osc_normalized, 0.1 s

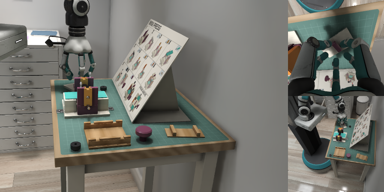R 332 242 60, 1 0 -100, 68 73 1, 45, tips 0 -31 147, 29 -9 146, 18 25 146, -18 25 147, -29 -9 146. Base. Camera 593 -854 411, -1 94 -35, 100 3 7

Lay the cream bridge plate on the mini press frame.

[0.004, 0.001, -0.049, 0.000, 0.000, 0.000, 0.43, 0.000, 0.000, 0.000, 0.000, 0.000, 0.000, 0.000, 0.000, 0.000, 0.000, 0.000, 0.000, 0.000, 0.000, 0.000, 0.000, 0.000, 0.000]
